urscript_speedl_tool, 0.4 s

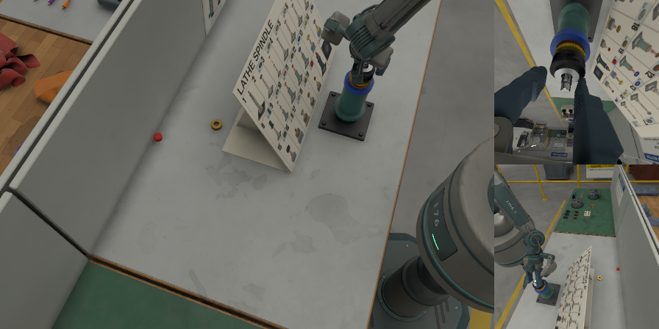R 294 870 758, 18 84 50, -86 -11 50, 49. Base. Camera 1116, 0 89 46, 100 -1 0

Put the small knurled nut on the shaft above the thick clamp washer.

speedl(in_tool([0.002, 0.009, 0.001, 0.00, 0.00, 0.00]), a=5)
rq_move(116)
set_base([0.000, 0.000, 0.000])
